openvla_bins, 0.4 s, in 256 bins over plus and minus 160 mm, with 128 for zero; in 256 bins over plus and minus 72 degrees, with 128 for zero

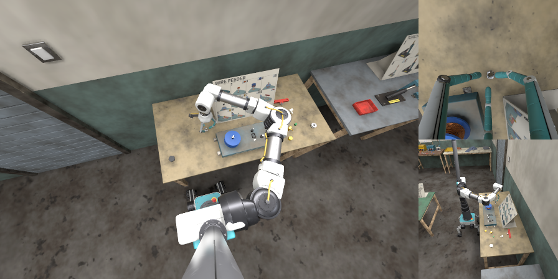R -23 -78 1017, 0 36 93, 43 -84 32, 38, tips 0 -26 199, 22 13 199, -22 12 199. Base. Camera 975, 0 -36 -93

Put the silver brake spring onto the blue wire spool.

128 128 139 128 128 128 58 128 128 128 128 128 128 128 128 128 128 128 128
